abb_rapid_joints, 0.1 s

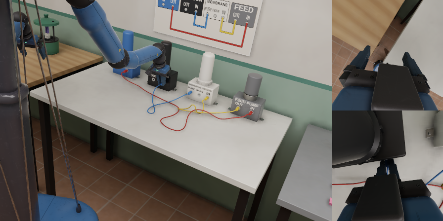R joints 26 31 60 1 -70 -2, 631 -484 855, 32 -15 -93, -41 -91 0, 14. L joints -5 -1 125 0 -98 4, 488 180 970, 42 -4 -90, -2 -100 3, 94. Torso joints 727. Base. Camera -1057 -619 1593, 88 5 -48, 11 -99 10
T_ROB_R: MoveAbsJ [26.2,30.7,59.8,0.7,-69.7,-2.2], vmax, fine, tool0;
T_ROB_R: g_MoveTo 13.6;
T_ROB_L: MoveAbsJ [-5.0,-1.1,124.6,0.0,-98.3,4.1], vmax, fine, tool0;
T_ROB_L: g_MoveTo 94.0;
Set_torso [727.0];
Set_base [0.0,0.0,0.0];

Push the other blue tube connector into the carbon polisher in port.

T_ROB_R: MoveAbsJ [26.2,29.3,62.1,0.6,-70.1,-2.2], vmax, fine, tool0;
T_ROB_R: g_MoveTo 0.0;
T_ROB_L: MoveAbsJ [-4.9,-1.3,124.8,0.1,-98.3,4.0], vmax, fine, tool0;
Set_base [0.4,-0.2,0.0];
